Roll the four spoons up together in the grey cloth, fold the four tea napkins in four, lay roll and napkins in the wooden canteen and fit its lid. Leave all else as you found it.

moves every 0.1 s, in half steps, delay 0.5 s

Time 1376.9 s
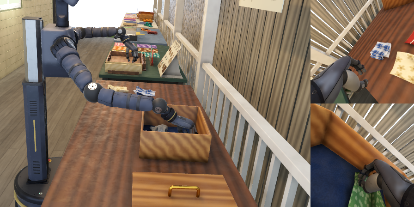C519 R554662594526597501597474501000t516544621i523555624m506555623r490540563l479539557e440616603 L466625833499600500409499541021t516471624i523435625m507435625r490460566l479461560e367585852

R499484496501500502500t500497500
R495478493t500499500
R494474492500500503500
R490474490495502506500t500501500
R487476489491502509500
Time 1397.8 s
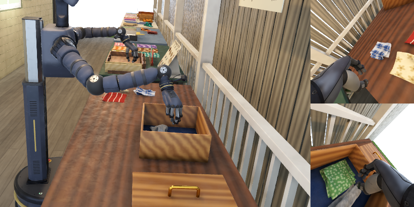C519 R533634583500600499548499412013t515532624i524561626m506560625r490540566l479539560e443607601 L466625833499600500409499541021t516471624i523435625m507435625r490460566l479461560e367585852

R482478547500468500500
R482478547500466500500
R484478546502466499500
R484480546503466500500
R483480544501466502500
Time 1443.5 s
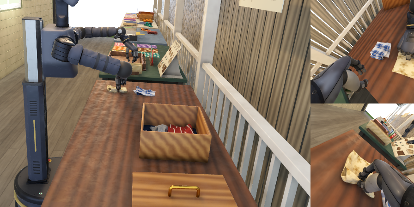C519 R450666782500600503493497600000t514536625i524549625m507551626r490543556l478542551e467605678 L466625833499600500409499541021t516471624i523435625m507435625r490460566l479461560e367585852

R499444508496502501500
R500444503
R501446494497504500500
R504448485497506500500
R508448477500506500500
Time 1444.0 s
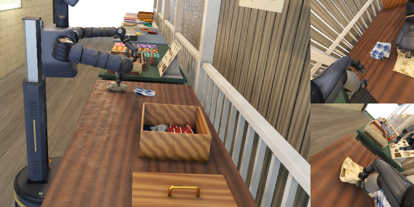C519 R450655784500600502493498600000t514536625i524550625m507551626r490543556l478542551e468599681 L466625833499600500409499541021t516471624i523435625m507435625r490460566l479461560e367585852

R507452473500506500500
R508452470500508500500
R506454471500508500500
R507458475500506500500
R506464478498504501500
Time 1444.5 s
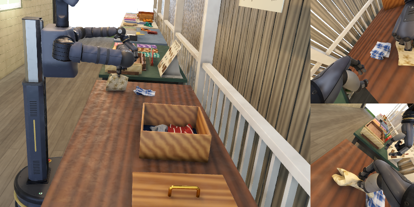C519 R450639784500600499496501600000t514536625i524550625m507551626r490543556l478542551e469590682 L466625833499600500409499541021t516471624i523435625m507435625r490460566l479461560e367585852

R504470482500504500500
R504478485500504500500
R501488492
R500496497
hold
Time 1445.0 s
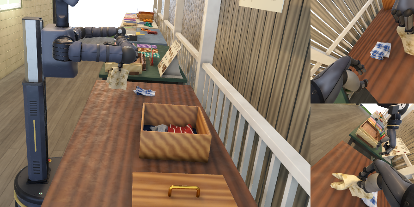C519 R452626776500600499503501600000t514536625i524550625m507551626r490543556l478542551e471584674 L466625833499600500409500541021t516471624i523435625m507435625r490460566l479461560e367585852

hold
hold
hold
hold
hold
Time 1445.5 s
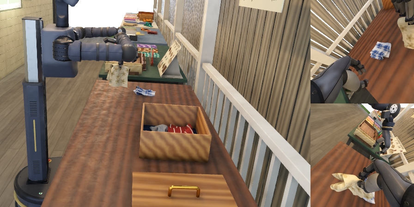C519 R453621773500600499505501600000t514536625i524549625m507551626r490543556l478542551e472581672 L466625833499600500409499541021t516471624i523435625m507435625r490460566l479461560e367585852

hold
hold
hold
hold
hold
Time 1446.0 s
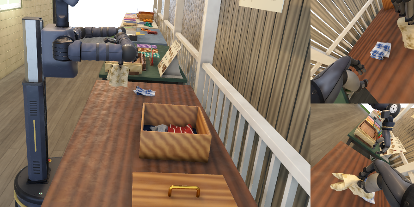C519 R453621773500600499505501600000t514536625i524549625m507551626r490543556l478542551e472581672 L466625833499600500409499541021t516471624i523435625m507435625r490460566l479461560e367585852

hold
hold
hold
hold
hold
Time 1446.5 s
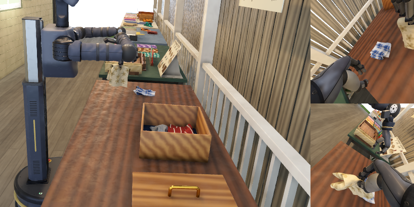C519 R453621773500600499505501600000t514536625i524549625m507551626r490543556l478542551e472581672 L466625833499600500409499541021t516471624i523435625m507435625r490460566l479461560e367585852

R504496492500504500500
R510492483500506500500
R516488474502508499500
R517486468502510499500
R519484464502514499500
R521482460502516499500
R526480454503516500500
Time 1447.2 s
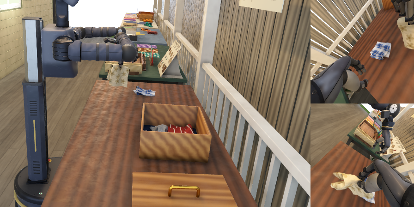C519 R453621772500600499506501600000t514536625i524549625m507551626r490543556l478542551e472581671 L466625833499600500409499541021t516471624i523435625m507435625r490460566l479461560e367585852

R530478449503518500500
R532476445502520499500
R534474441502520499500e494482440
R536472437502522499500e491480435
R537472434502522499500e487484438
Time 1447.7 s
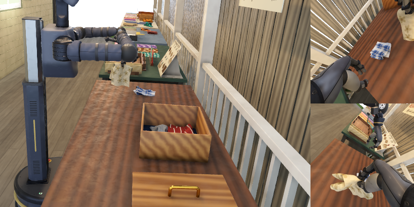C519 R459617764501600501517499598000t514536625i524549625m507551626r490543556l478542551e473579661 L466625833499600500409500541021t516471624i523435625m507435625r490460566l479461560e367585852

R537472434502522499500e486492439
R538474436504522499500e482490437
R538478436503520498500
R537480434503520498500
R538482433502520499500
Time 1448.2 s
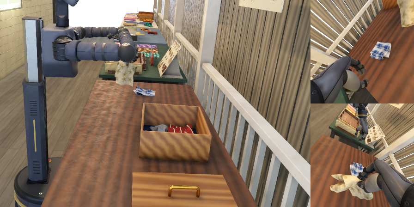C519 R467611750502600503534496594000t514536625i524549625m507551626r490543556l478542551e471575645 L466625833499600500409500541021t516471624i523435625m507435625r490460566l479461560e367584852

R538484433502518499500
R538486433502516496500
R540488432502516496500
R540488432502516496500
R540488432502514496500
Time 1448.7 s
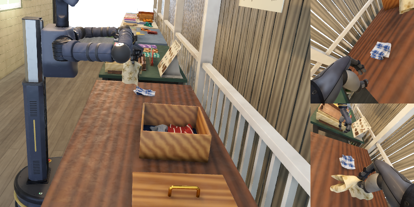C519 R478603730505600507554492584000t514536625i524549625m507551626r490543556l478542551e466573627 L466625833499600500409500541021t516471624i523435625m507435625r490460566l479461560e367584852

R539488435502514496500e466498456
R539490435502516496500
R538488433502516496500
R540490432503516498500
R540490432503516498500
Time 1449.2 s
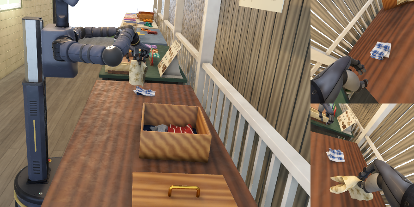C519 R488600713508599508566489574000t514536625i524549625m507551626r490543556l478542551e458575612 L466625833499600500409500541021t516471624i523435625m507435625r490460566l479461560e367585852

R538490433502514496500
R538488433502514496500
R538488433502516496500
R538490433502516496500
R540490432502516496500e473496480
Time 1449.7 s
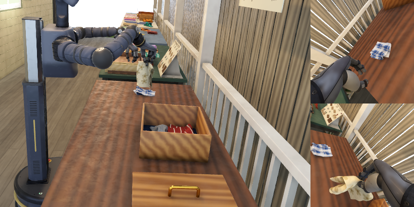C519 R499597694513599509576485564000t514536625i524549625m507551626r490543556l478542551e448576600 L466625833499600500409500541021t516471624i523435625m507435625r490460566l479461560e367585852

R541490434502516496500
R539490435502514496500
R541492434502514496500
R541494434503514493500
R541496434503514493500
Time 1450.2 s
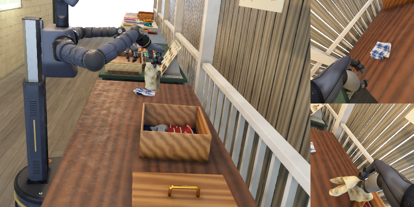C519 R512594673518598509584480550000t514536625i524549625m507551626r490543556l478542551e440577593 L466625833499600500409500541021t516471624i523435625m507435625r490460566l479461560e367585852

R541496434501512494500
R543498437503512493500
R545500436501512492500
R544500434500512493500
R542502435501512492500
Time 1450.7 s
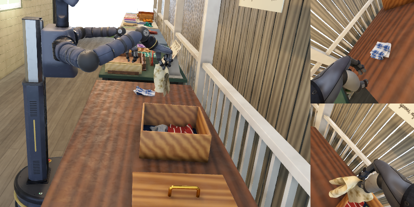C519 R523591655523597509589475537000t514536625i524549625m507551626r490543556l478542551e435577590 L466625833499600500409499541021t516471624i523435625m507435625r490460566l479461560e367585852

R543502437501512492500
R545500436501512492500e502496503
R543502437501510492500
R543500437501510492500
R543502437501512494500
